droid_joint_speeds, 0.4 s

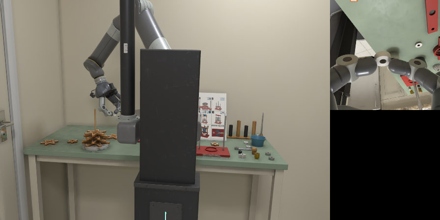R joints -46 31 10 103 -39 83 65, 353 330 184, -8 -40 -91, 91 -40 10, 15, tips 0 -23 158, 30 96 176, 0 15 160, -30 95 176. Torso joints 837. Base. Camera -1032 -82 491, 98 10 -19, 11 -99 2

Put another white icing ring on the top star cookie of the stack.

[-0.23, 0.11, 0.07, -0.50, -0.30, 0.49, -0.43, 1.00, 0.000, 0.000, 0.000, 0.000, 0.000, 0.000, 0.000, 0.000, 0.000, 0.000, 0.000, 0.000, 0.000, 0.000, 0.000, 0.000]
